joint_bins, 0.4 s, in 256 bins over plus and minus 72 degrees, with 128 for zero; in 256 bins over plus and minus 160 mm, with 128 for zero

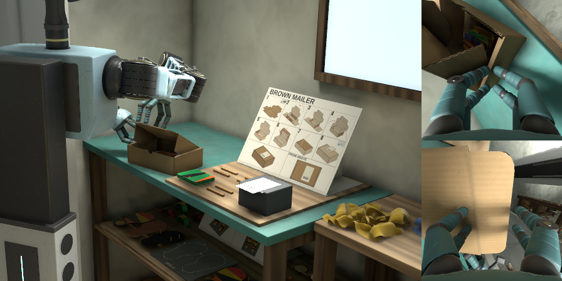R joints 76 12 -70 56 92 -108 -117, 494 -62 1023, -41 14 -90, -85 28 44, 76, tips 18 -47 131, 19 46 131, -19 46 132, -19 -46 131. L joints 56 21 -59 54 96 -63 -69, 596 43 922, 8 -70 -71, -9 70 -71, 4, tips 19 10 131, 19 -10 131, -19 -10 131, -19 10 131. Torso joints 772. Base. Camera -1336 -968 1561, 90 34 -28, 35 -93 2

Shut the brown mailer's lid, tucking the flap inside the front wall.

124 131 128 137 127 131 132 177 128 128 128 128 128 128 128 128 128 128 128 128 128 128 128 128 128 128 128 0 128 128 128 128 128 129 128 128 128 128 128 128 128 128 128 128
